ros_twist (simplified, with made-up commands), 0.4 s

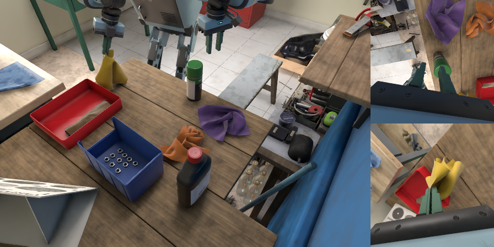R 555 10 181, 35 -20 -92, -66 64 -39, 2. L 483 450 255, 0 0 -100, 79 -61 0, 30. Base. Camera 1253 669 750, -60 -26 -75, -39 92 -1

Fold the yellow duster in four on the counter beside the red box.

right_twist: {linear: {x: 0.043, y: -0.012, z: 0.007}, angular: {x: -0.22, y: -0.25, z: 0.42}}
right_gripper: {position: 0.000}
left_twist: {linear: {x: 0.000, y: 0.000, z: 0.000}, angular: {x: 0.00, y: 0.00, z: 0.00}}
left_gripper: {position: 0.030}
cmd_vel: {linear: {x: 0.000, y: 0.000}, angular: {z: 0.000}}
